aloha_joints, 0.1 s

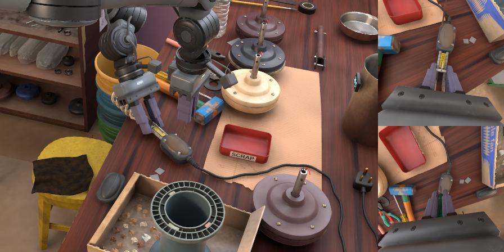R joints 93 -7 -111 64 -71 12 -5, 518 59 120, 0 0 -100, -22 -97 0, 13. L joints 63 49 -110 117 -9 -43 -95, 431 101 21, 53 -36 -77, -56 -83 0, 25. Torso joints 488. Camera 642 -720 782, -11 74 -66, 97 23 9
[1.093, 0.857, -1.924, 2.050, -0.151, -0.744, -1.659, 0.27, 1.622, -0.119, -1.944, 1.115, -1.245, 0.210, -0.085, 0.13, 0.488]

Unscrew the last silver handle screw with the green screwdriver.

[1.093, 0.856, -1.924, 2.048, -0.152, -0.742, -1.659, 0.00, 1.608, -0.113, -1.928, 1.085, -1.262, 0.199, 0.351, 0.00, 0.488]
